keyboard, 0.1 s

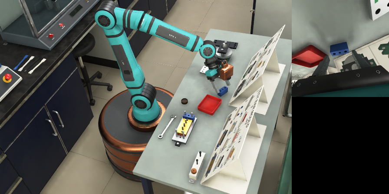R 247 1323 1389, 31 87 -39, 79 0 62, 71. Camera 1370, -9 69 72, 99 13 0

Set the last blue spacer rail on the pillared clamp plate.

> f3
